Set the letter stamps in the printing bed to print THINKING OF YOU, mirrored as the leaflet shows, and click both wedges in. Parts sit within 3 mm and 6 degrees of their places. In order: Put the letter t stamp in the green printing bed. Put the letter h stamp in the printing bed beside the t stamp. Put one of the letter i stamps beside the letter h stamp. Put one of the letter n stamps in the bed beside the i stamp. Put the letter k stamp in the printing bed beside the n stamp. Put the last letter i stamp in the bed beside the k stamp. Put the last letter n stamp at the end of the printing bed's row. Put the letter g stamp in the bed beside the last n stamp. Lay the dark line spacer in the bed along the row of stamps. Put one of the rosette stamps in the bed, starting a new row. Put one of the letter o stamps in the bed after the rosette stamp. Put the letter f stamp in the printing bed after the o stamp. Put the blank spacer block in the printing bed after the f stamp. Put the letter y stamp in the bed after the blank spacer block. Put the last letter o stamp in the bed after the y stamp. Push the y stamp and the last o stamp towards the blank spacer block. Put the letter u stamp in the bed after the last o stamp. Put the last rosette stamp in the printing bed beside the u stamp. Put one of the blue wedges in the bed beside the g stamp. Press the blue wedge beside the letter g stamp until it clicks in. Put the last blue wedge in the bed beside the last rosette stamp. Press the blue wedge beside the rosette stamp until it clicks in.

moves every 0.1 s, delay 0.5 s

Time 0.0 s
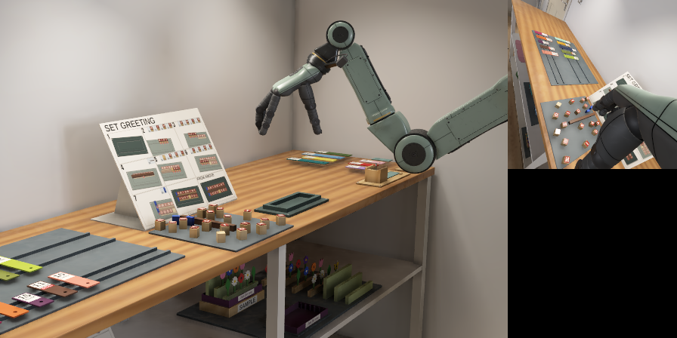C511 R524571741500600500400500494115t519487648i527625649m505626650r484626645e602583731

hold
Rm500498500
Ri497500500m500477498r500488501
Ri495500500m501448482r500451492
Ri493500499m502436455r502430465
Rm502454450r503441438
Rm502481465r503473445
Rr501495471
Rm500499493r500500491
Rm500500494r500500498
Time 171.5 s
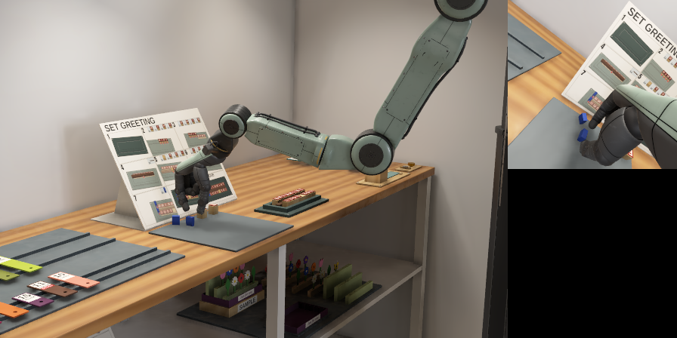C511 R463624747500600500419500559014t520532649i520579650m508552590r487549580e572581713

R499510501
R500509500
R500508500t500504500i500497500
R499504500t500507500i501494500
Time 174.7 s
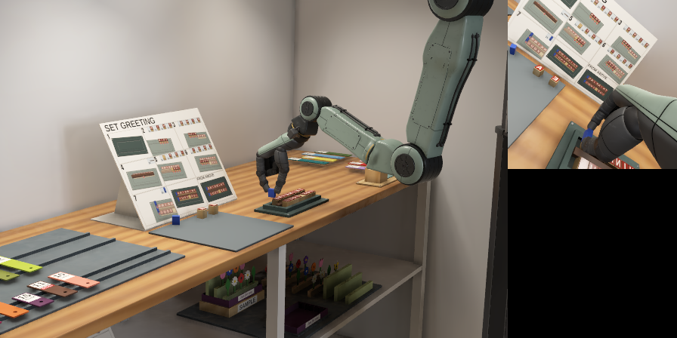C511 R516621793499600500419500559005t520539648i521573650m508554578r487551569e600589720

R503508498504501506500
R501508499
R500506500
R501503499
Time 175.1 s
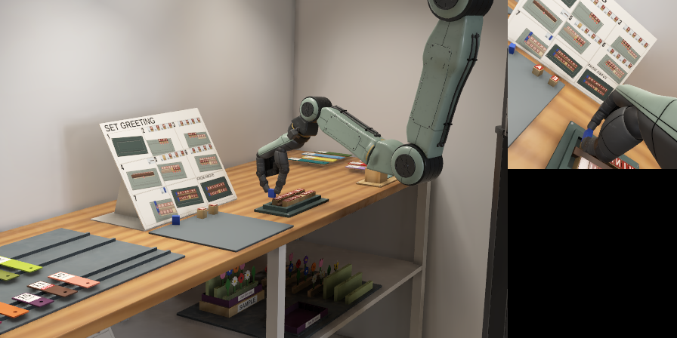C511 R515622793498600501420498560005t520539648i521573650m508554578r487551569e601589719

R503502498
R501501500498500496500
R498502502495500493500
R496503502495500494500
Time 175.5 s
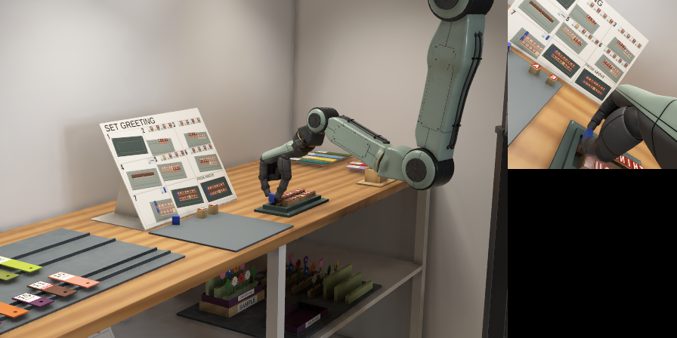C511 R516625793491599506422489562005t520539648i521573650m508554578r487551569e605590714

R497503501497500496500t501505499i501495499
R499502500t500502500i500498500
Rt500499500i500501500
R500500500
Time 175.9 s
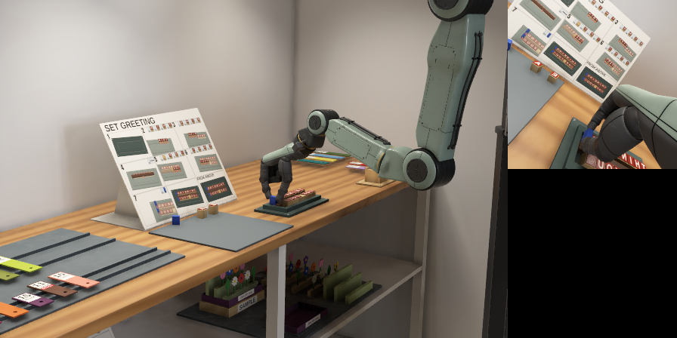C511 R517626793494600505422492562005t520539648i521573650m508554578r487551569e605590714

Rt500499500i500501500
Rt500499500i500501500
Rt500497500i499503500
hold
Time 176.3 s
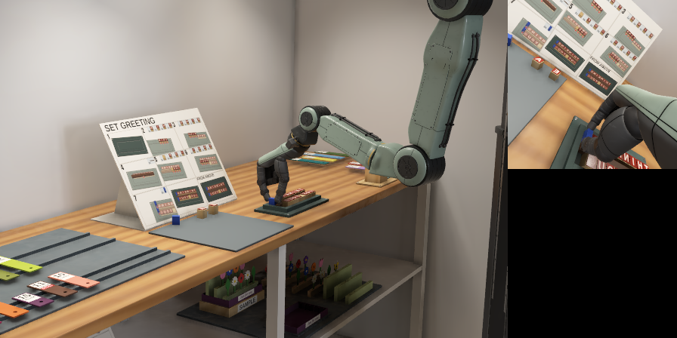C511 R516628793500600500422500562006t520539649i521574650m508554578r487551569e601589718

Rm500499503r500499504
Rm500498505r500499506
Rm500500504r500498508
R500499500m500498505r500499506
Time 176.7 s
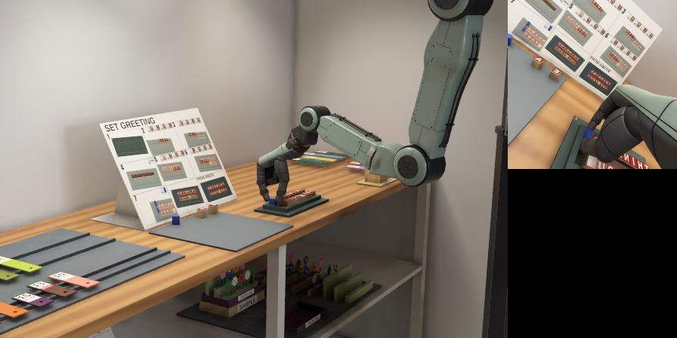C511 R516628793500600500422500562008t519537649i521575650m508554578r487551569e601589718

R500494500m500498505r500499504
R501490499r500500502
R509492494m500500503
R516497489m500501502r500500501
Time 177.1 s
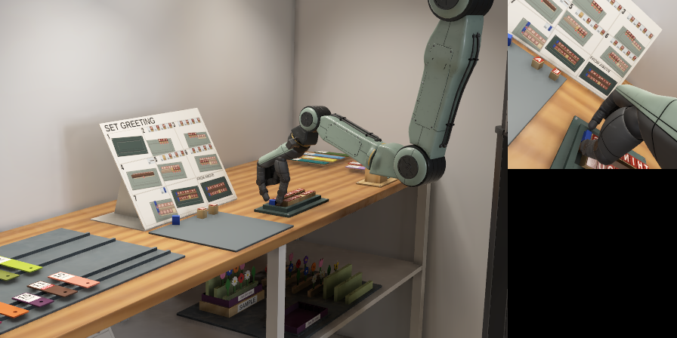C511 R516628793500600500422500562011t519535649i521578650m508552580r487550572e601589718

R512501492
R504504497m500501501
R500506499m499501501
R500507499m499501501
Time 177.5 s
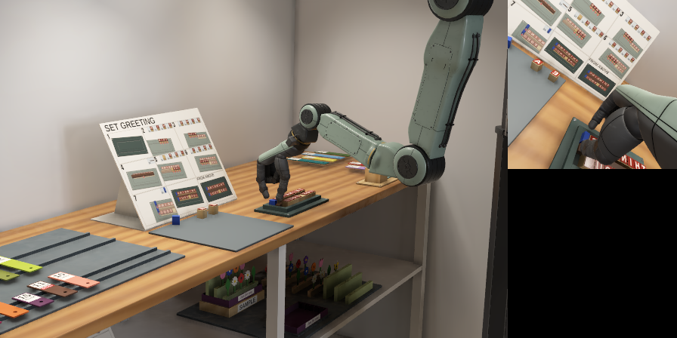C511 R516625793500600500422500562010t519535649i521578650m508550586r487548579e601589718

R502507499m500501501
R503509498m500501501
R503510498
hold
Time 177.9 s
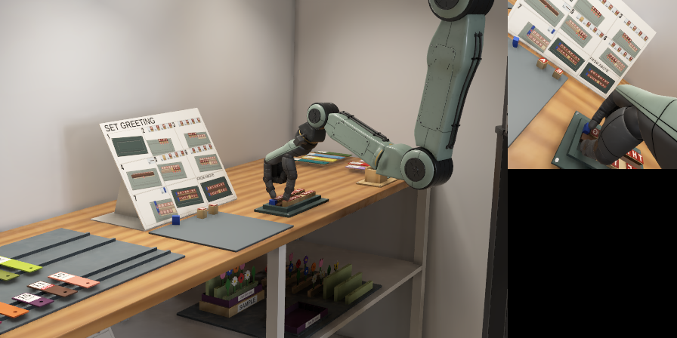C511 R521625790500600500422499562011t519535649i521578650m508551588r487548580e605590714

R500504500
R499498501
R499495501
R499493500
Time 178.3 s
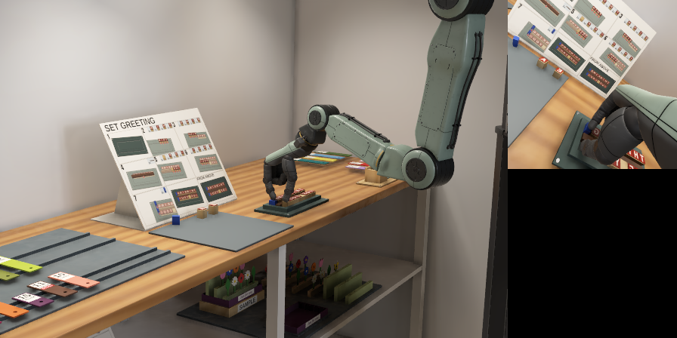C511 R520626790498600501422498562011t519535649i521577650m508552589r487548580e605590714

hold
hold
hold
hold
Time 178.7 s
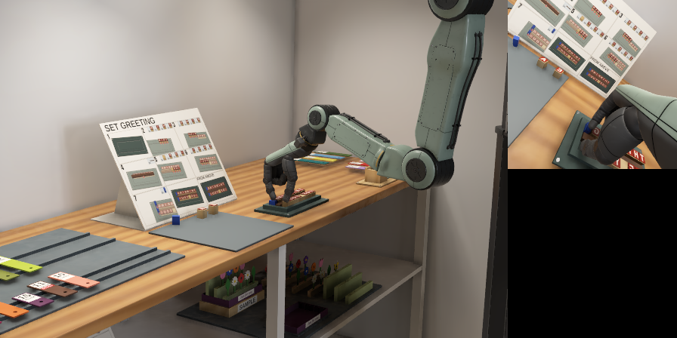C511 R521626790499600500422499562012t519535649i520578650m508552589r487548580e605590714

R490497494500497500500t500498500i500502500
R478494487500494500500
R465491479500491500500
R455491473500488500500
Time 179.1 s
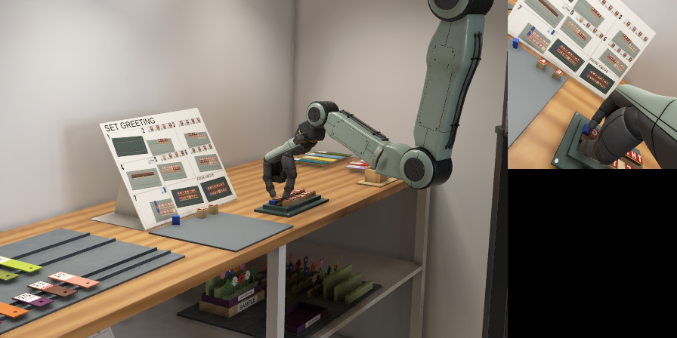C511 R520624790500600500422500562012t519535649i520578650m508552589r487548580e604590715

R451492470500487500500
R450494469500487500500
R449496468499486501500
R448499468499486501500
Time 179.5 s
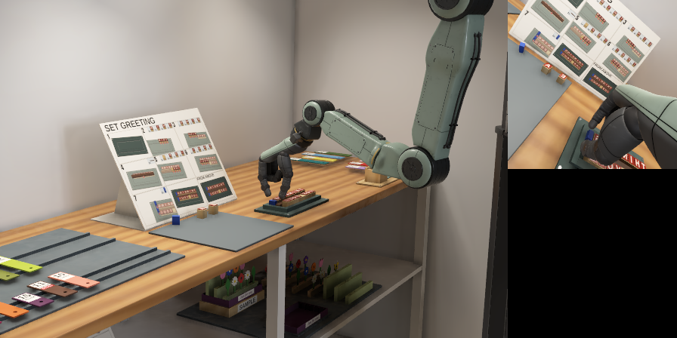C511 R516623787500600500419500559014t519533649i521579650m508553590r487548580e602590716

R448502468500486501500
R449504468500487501500
R450506469499487501500
R453508472499488501500
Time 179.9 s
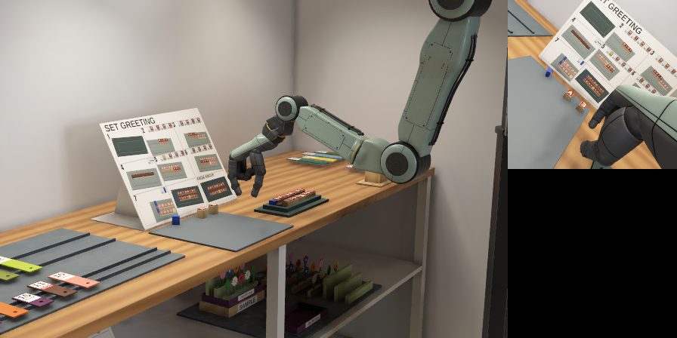C511 R494619775501600501409500542014t519533649i521580650m508553590r487548580e591587720

R463508478500490501500
R474506484500493502500
R487503492500497502500
R497501498500499501500
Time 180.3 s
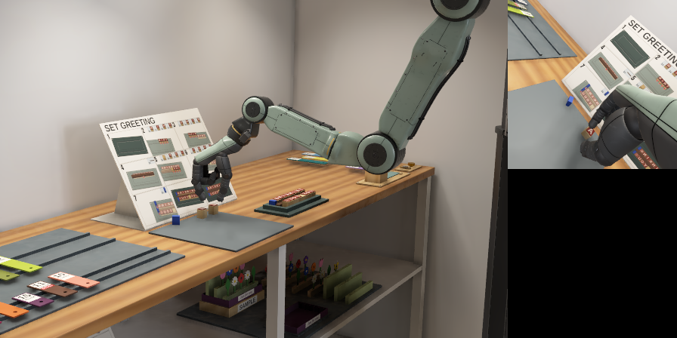C511 R471620761501600500402501522014t519533649i521580650m508553590r487548580e577581722

hold
hold
hold
hold
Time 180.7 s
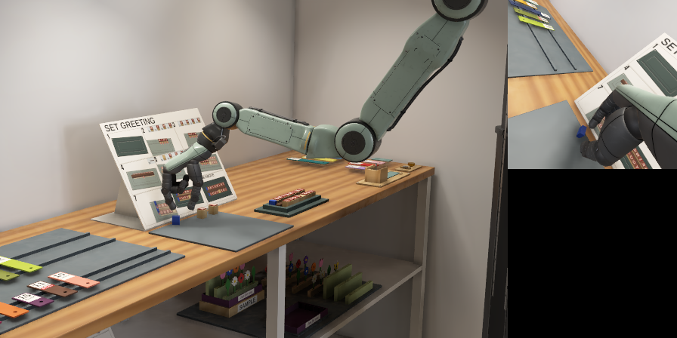C511 R454623751501600500400501507014t519533649i521580650m508553590r487548580e564575723

R497504500500499500500
R494508500
R495510500500499500500
R498511499
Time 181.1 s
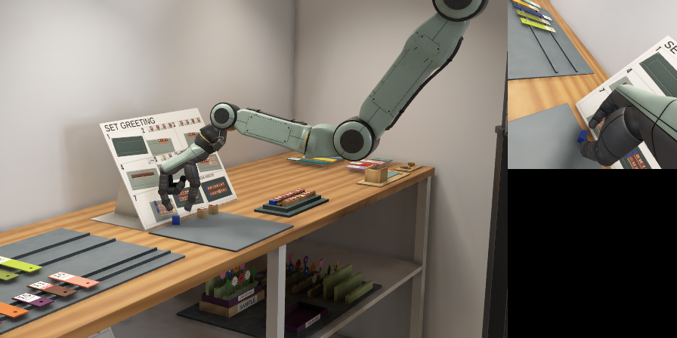C511 R453624750500600500400500506014t519533649i521580650m508553590r487548580e563574723

R501510499
R501508500t500502500i500497500
Rt500506500i500494500
Ri500494500
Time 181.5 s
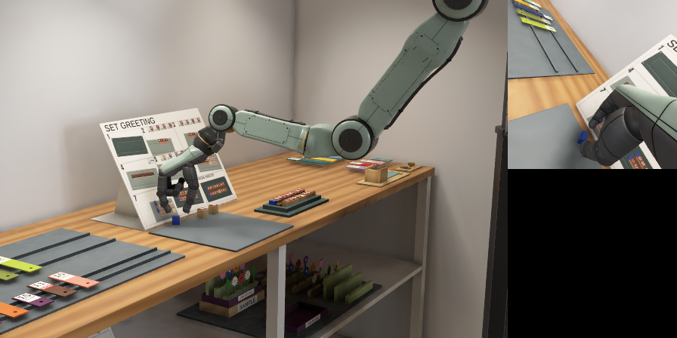C511 R452625751500600500400500505014t519533649i521580650m508553590r487548580e562574723

Rt500505500i500495500
Rt501503499i501495499m500500499
Rt501506498i501493498m500500496r500500497
Rr500500496
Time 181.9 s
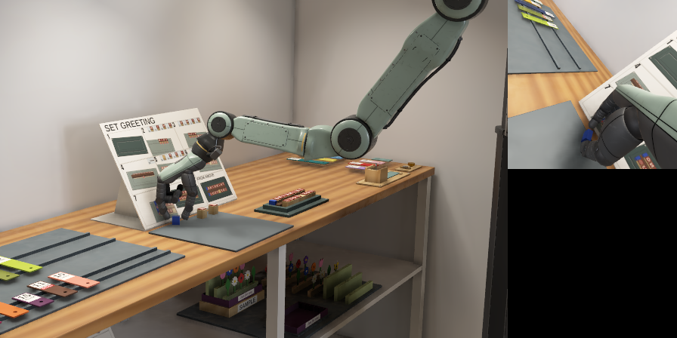C511 R451630750500600500400500504014t519533649i521579650m508553590r487548580e562573723

R500494500t500507498i501493498m500500496
R500487500m500500496r500500497
R500481500m500500496r500500497
R502478501t501506499m500500496r500500497
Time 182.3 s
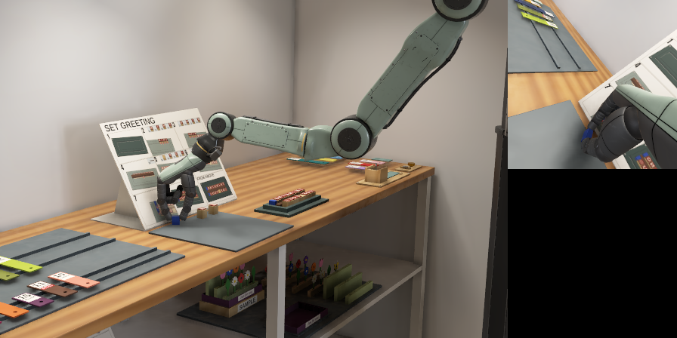C511 R451630751500600500400500505006t519538649i521574651m508553589r487548580e562573724

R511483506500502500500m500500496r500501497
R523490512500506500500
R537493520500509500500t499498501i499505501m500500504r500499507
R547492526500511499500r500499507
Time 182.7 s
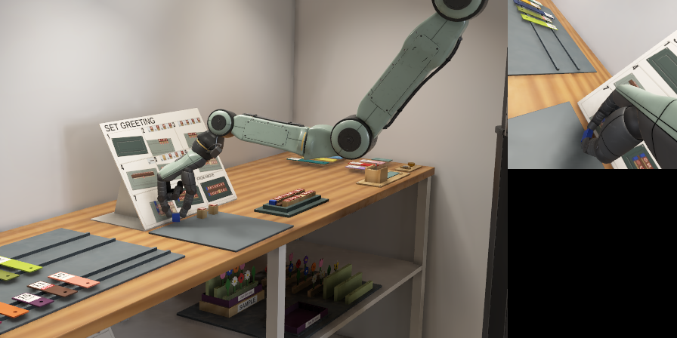C511 R451627751500600500400500505005t519538648i521573650m508553584r487548575e562574724

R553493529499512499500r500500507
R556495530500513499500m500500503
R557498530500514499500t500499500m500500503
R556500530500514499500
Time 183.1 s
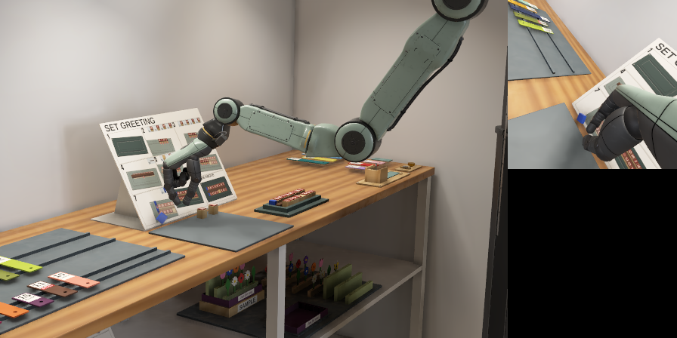C511 R456620753499600500400499509000t520544647i522566649m508553579r487549572e566576723

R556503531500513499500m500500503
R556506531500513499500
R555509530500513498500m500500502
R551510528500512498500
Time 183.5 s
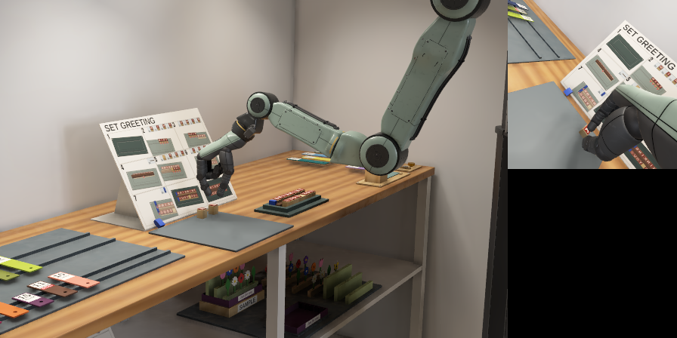C511 R479617765499600500404499527003t519541648i521572650m508553585r487549580e582584721

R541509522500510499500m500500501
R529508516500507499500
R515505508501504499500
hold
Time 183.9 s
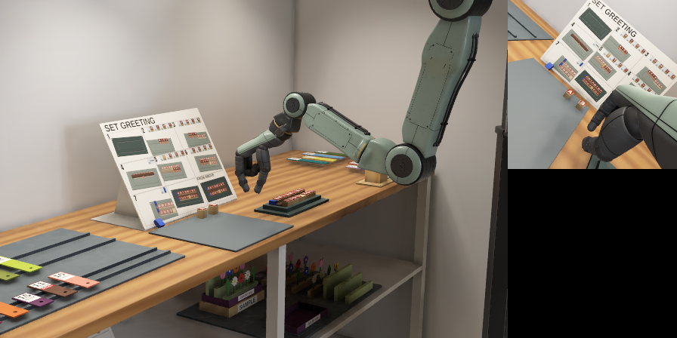C511 R504617777498600500411499546003t519540648i521572650m508553588r487549580e598589717

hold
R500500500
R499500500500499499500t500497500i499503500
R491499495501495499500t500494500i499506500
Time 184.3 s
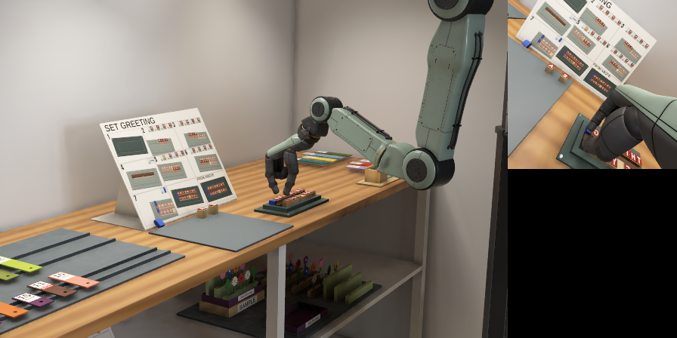C511 R523621787499600499419500559003t519540648i521572650m508553589r487549580e606590713

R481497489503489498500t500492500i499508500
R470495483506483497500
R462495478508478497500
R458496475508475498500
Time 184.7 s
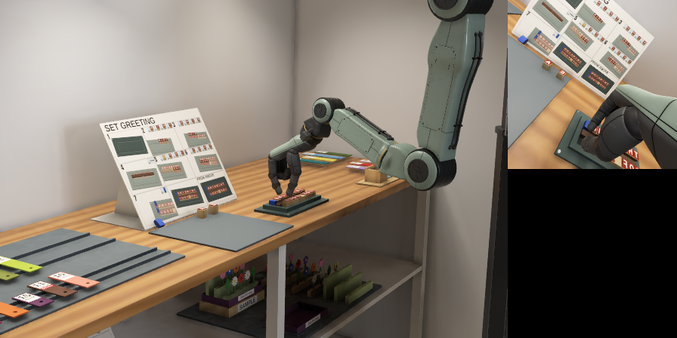C511 R524621787500600500420500560003t519540648i521572650m508553590r487549580e607590713

R457497473509474499500
R457498473509474500500
R457500473509474500500
R457501474509474502500
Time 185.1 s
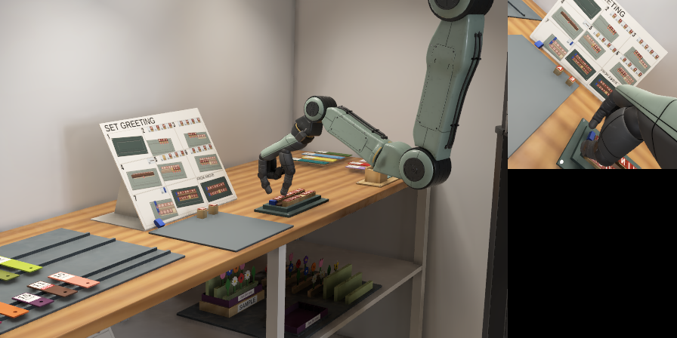C511 R516620783503600505411500546014t519533648i520580650m508553590r487549580e603590715

R457503474509474503500
R458505474508474504500
R459506474508474505500
R459508475508473506500
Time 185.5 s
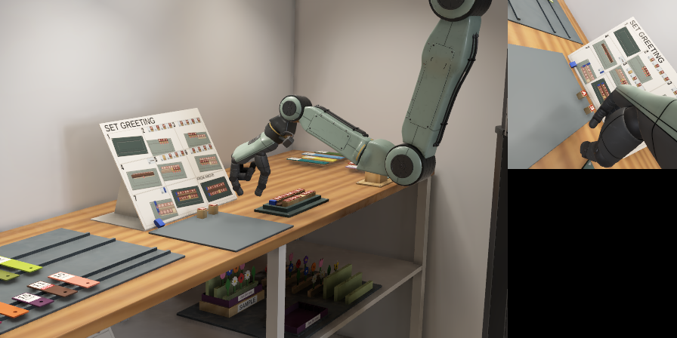C511 R497619773501598520400499509016t519532648i520581650m508553590r487549580e594588717

R459509475507473506500
R461510477506475507500
R464511479505477507500
R471510484504481506500
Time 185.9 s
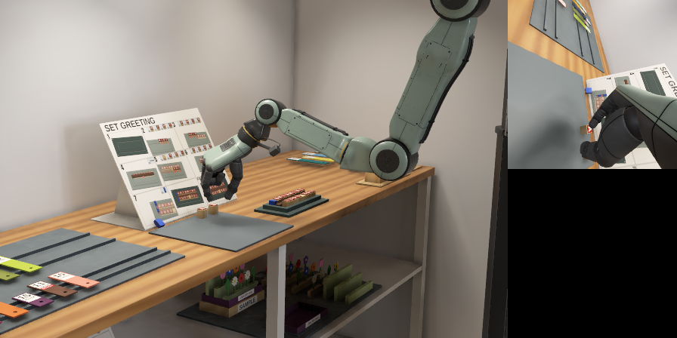C511 R476620762488594532405499469016t519532648i520581650m508553590r487549580e585585719

R480507488502486505500
R490503494501493503500
R498501499500498501500
R500500500
